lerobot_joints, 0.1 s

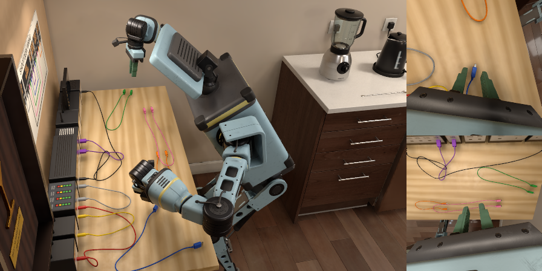R joints 157 58 -84 113 116 -110 48, 413 -286 319, 14 2 -99, 21 -98 1, 23. L joints 111 67 -80 121 106 -86 -69, 394 261 56, -21 -28 -94, -85 53 3, 31. Torso joints 332. Base. Camera 508 1364 1184, -21 -78 -59, -97 22 5
{"right_j1.pos": 157.2, "right_j2.pos": 58.4, "right_j3.pos": -83.6, "right_j4.pos": 112.5, "right_j5.pos": 116.4, "right_j6.pos": -110.0, "right_j7.pos": 47.9, "right_grip.pos": 21, "left_j1.pos": 111.5, "left_j2.pos": 67.4, "left_j3.pos": -79.9, "left_j4.pos": 121.2, "left_j5.pos": 106.1, "left_j6.pos": -86.3, "left_j7.pos": -68.7, "left_grip.pos": 28, "t1.pos": 332.0, "forward.pos": 0.0, "left.pos": 0.0, "turn_left.pos": 0.0}

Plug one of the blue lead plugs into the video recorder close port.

{"right_j1.pos": 157.2, "right_j2.pos": 58.5, "right_j3.pos": -83.6, "right_j4.pos": 112.6, "right_j5.pos": 116.3, "right_j6.pos": -110.0, "right_j7.pos": 47.9, "right_grip.pos": 21, "left_j1.pos": 112.9, "left_j2.pos": 61.8, "left_j3.pos": -83.4, "left_j4.pos": 115.7, "left_j5.pos": 107.7, "left_j6.pos": -91.2, "left_j7.pos": -65.4, "left_grip.pos": 20, "t1.pos": 332.3, "forward.pos": 0.0, "left.pos": 0.0, "turn_left.pos": 0.0}
